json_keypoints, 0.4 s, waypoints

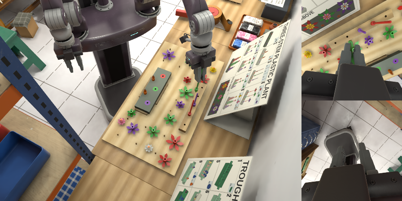R 271 -239 135, 14 -3 -99, -19 -98 0, 32. L 553 176 162, 27 0 -96, -1 -100 0, 8. Camera 937 -208 873, -46 21 -87, 43 90 -1
{"right": {"points": [253.8, -235.0, 253.3, 275.4, -213.3, 134.5, 265.8, -263.9, 134.6]}, "left": {"points": [520.9, 176.6, 277.4, 553.0, 162.3, 161.8, 553.2, 190.7, 161.8]}}

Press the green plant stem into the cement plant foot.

{"right": {"points": [253.3, -235.6, 253.3, 275.0, -213.7, 134.5, 265.4, -264.3, 134.6]}, "left": {"points": [463.5, 98.5, 296.6, 495.0, 88.5, 180.8, 495.0, 108.5, 180.8]}}
